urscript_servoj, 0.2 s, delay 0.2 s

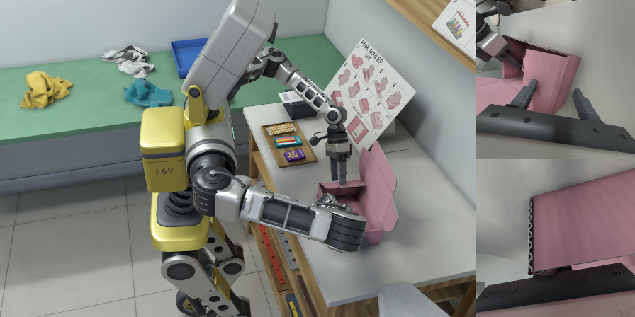R joints 88 27 -127 106 -152 60 -69, 497 -116 26, 64 0 -77, -1 100 -1, 9. L joints 82 44 -103 92 112 -47 37, 467 97 80, 1 -57 -82, -3 82 -57, 70. Torso joints 426. Base. Camera 33 -965 1121, 7 75 -66, 100 -9 0
servoj([1.5354, 0.4752, -2.2226, 1.8496, -2.6516, 1.0400, -1.2116]) # right
rq_move(234) # right
servoj([1.4325, 0.7599, -1.8013, 1.6086, 1.9590, -0.8182, 0.6466]) # left
rq_move(93) # left
set_torso([0.426])
set_base([0.000, 0.000, 0.0000])

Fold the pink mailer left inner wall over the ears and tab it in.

servoj([1.5144, 0.4696, -2.2272, 1.8358, -2.6867, 1.0432, -1.1914]) # right
rq_move(244) # right
servoj([1.5264, 0.5705, -1.9332, 1.5700, 1.7614, -0.8919, 0.9291]) # left
rq_move(150) # left
set_base([0.000, 0.000, -0.0002])
